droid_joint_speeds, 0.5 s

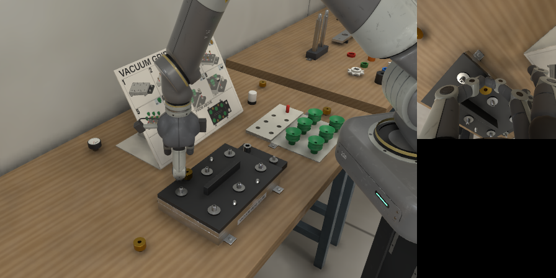R joints 14 40 -26 117 28 34 24, 451 -282 878, 2 -1 -100, -16 -99 1, 0, tips 0 -13 171, 30 95 176, 0 4 171, -30 95 176. Torso joints 819. Base. Camera 562 501 1510, -19 -80 -56, -97 23 0

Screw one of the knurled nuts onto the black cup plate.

[-0.03, 0.01, -0.03, -0.01, -0.03, 0.04, 0.04, 0.57, 0.000, -0.090, 0.028, 0.000, 0.050, -0.032, 0.000, 0.133, 0.048, 0.000, 0.049, -0.033, 0.000, -0.002, 0.000, -0.003]
